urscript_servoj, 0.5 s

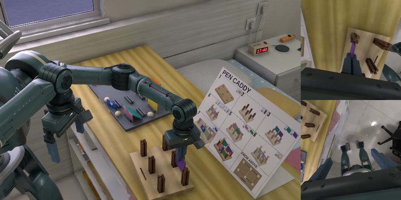R joints 125 21 -89 101 -56 96 -98, 352 -27 332, 0 0 -100, 0 -100 0, 110. L joints 82 31 -77 61 80 -95 -20, 595 245 107, 0 0 -100, -75 -66 0, 3. Torso joints 411. Base. Camera 799 -563 980, -29 74 -60, 93 37 1
servoj([2.1736, 0.3594, -1.5549, 1.7541, -0.9716, 1.6824, -1.7069]) # right
rq_move(0) # right
servoj([1.4354, 0.5396, -1.3402, 1.0635, 1.3912, -1.6551, -0.3442]) # left
rq_move(248) # left
set_torso([0.411])
set_base([0.000, 0.000, 0.0000])

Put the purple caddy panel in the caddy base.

servoj([2.1726, 0.3585, -1.5557, 1.7527, -0.9724, 1.6822, -1.7078]) # right
servoj([1.3999, 0.5396, -1.3845, 1.0546, 1.3958, -1.5833, -0.3468]) # left
rq_move(255) # left
set_base([0.000, 0.000, 0.0004])
